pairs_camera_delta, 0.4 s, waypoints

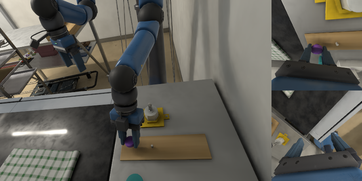R -250 -103 635, 20 76 62, -75 -29 60, 94. L -19 170 516, 8 90 42, 93 9 -36, 36. Base. Camera 510, -19 -71 -68

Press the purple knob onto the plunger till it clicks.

R: position x=+0 y=+0 z=+0 | L: position x=+13 y=-78 z=-20 grip=-10 | base forward=+0 left=+0 turn_left=+0.0
